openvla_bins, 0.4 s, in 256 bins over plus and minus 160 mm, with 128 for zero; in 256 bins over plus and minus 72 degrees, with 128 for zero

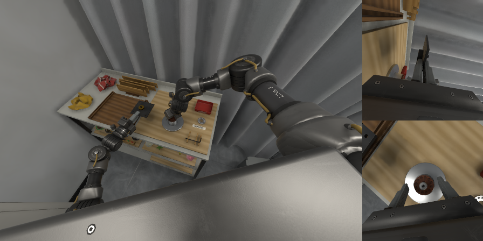R -58 -33 769, -24 22 95, 83 -47 31, 74. L -260 -40 729, 46 -74 49, 0 -56 -83, 5. Head -13 56. Camera 715, 0 -56 -83

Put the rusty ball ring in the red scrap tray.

128 133 136 128 128 128 172 128 128 128 128 128 128 0 128 128
